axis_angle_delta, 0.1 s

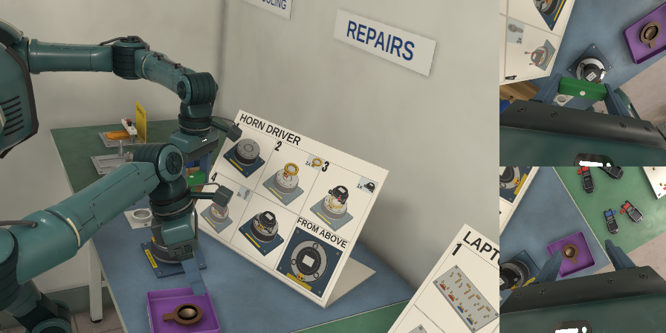R 442 -335 147, 33 -9 -94, -15 -99 4, 80. L 469 -70 176, 0 -1 -100, -70 -71 1, 75. Base. Camera 293 -1089 707, 25 87 -42, 97 -24 9

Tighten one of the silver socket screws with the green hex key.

right position: 0.1 0.0 0.0
left position: -0.1 0.0 -0.2; rotation: 0.00 0.00 -1.00 16.0; gripper: 6.6
base: 0.0 0.0 0.0
